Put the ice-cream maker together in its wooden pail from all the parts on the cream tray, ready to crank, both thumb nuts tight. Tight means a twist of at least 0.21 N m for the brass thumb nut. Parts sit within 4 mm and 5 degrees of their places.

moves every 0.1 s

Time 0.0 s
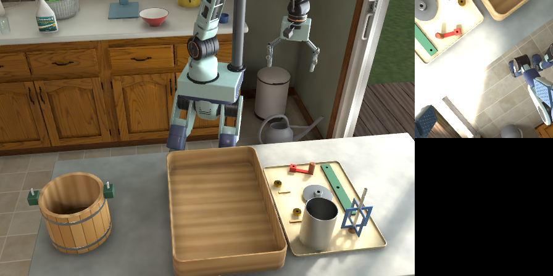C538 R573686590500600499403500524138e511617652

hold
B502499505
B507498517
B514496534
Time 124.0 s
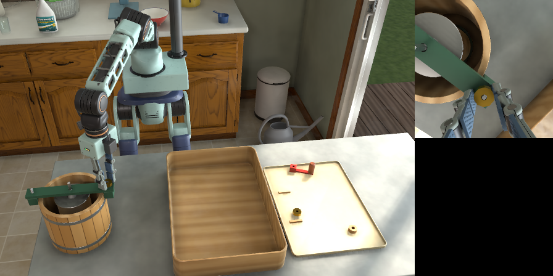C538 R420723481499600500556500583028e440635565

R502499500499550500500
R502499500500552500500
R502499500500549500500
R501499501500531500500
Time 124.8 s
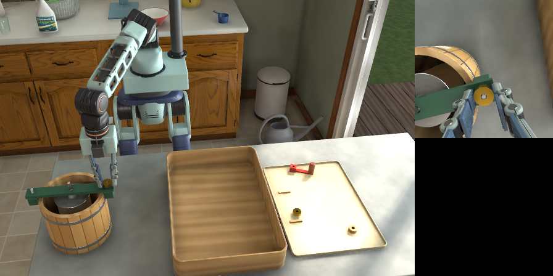C538 R421723481499600500599501513029e444637564

hold
hold
hold
R500499500
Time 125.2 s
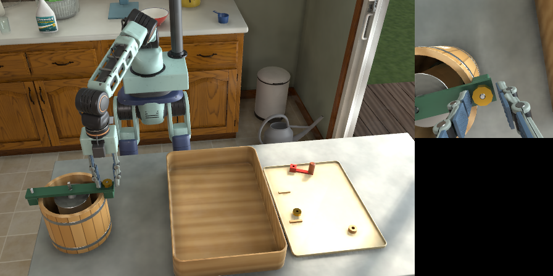C538 R421723481499600500599501513042e444637565

R500492501
R503485501500498500500
R511481501500490500500
R520482501500481500500
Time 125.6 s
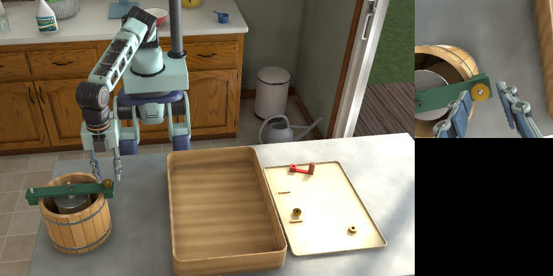C538 R423717481499600500598501520042e444634566

R527489501500473500500
R531497502500467500500
R532502502500464500500
R531503502500464500500
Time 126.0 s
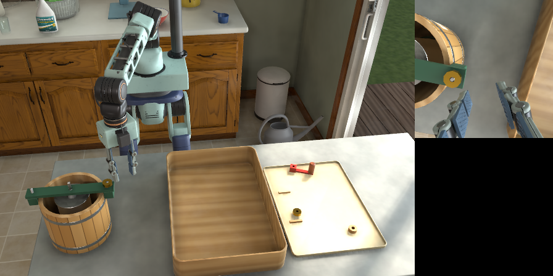C538 R436715481499600499578501562042e448631568

R531506502500463500500
R531509502501464500500
R529511502500464500500
R529512501500464500500
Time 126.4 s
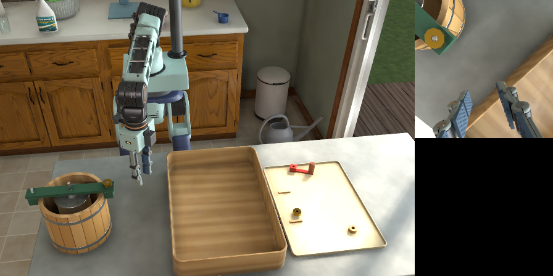C538 R450718482499600499533501594042e452632569

R529512502500464500500e511505500
R529514502500464500500
R529514502500464500500
R528514502500464500500
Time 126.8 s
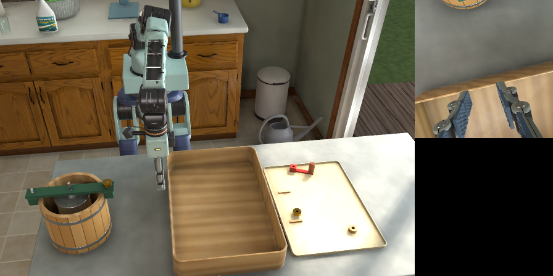C538 R462724483499600499478500598042e457634569

R528514501500463499500
R528513501500464499500
R529514502500464500500
R529514502500464500500
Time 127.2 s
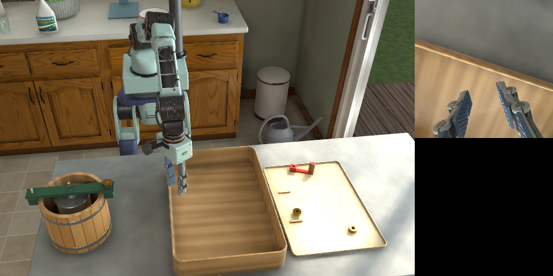C538 R475730483500600499430500571042e459638567

R528514501500464500500
R527514502500464500500
R529514502500463500500
R528513502500464500500
